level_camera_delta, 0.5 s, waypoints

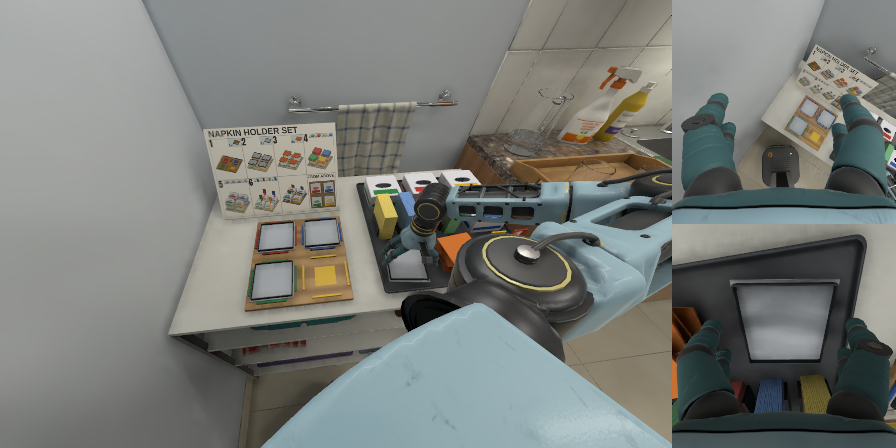R 213 558 357, 0 100 0, -100 0 1, 112, tips 19 -71 128, 19 71 129, -19 71 129, -19 -71 128. L -284 -108 196, -37 77 52, 77 -6 63, 112, tips 19 66 131, 19 -66 131, -19 -66 131, -19 66 131. Base. Head -41 49. Camera 601, 0 75 66, 100 0 0

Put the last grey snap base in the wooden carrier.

R500520500500500500500t500500500i500499500m500499500r500500500 L500500500 B500500500
